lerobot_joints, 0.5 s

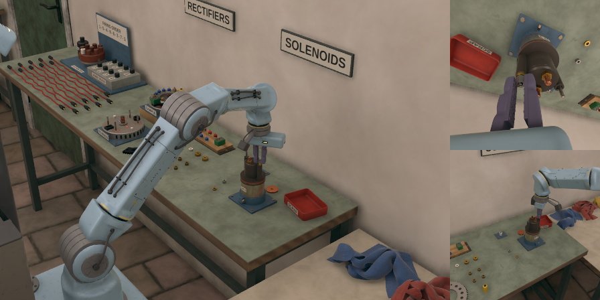R joints 8 40 25 72 -41 85 -42, 653 61 165, 0 0 -100, -57 82 0, 11. Torso joints 488. Camera -399 -1164 1080, 53 70 -48, 79 -61 -1
{"j1.pos": 7.7, "j2.pos": 40.1, "j3.pos": 24.7, "j4.pos": 72.5, "j5.pos": -41.2, "j6.pos": 84.5, "j7.pos": -41.9, "grip.pos": 15, "t1.pos": 488.1}

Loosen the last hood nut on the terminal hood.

{"j1.pos": 14.3, "j2.pos": 42.0, "j3.pos": 36.5, "j4.pos": 73.2, "j5.pos": -50.1, "j6.pos": 86.5, "j7.pos": -98.4, "grip.pos": 9, "t1.pos": 488.6}
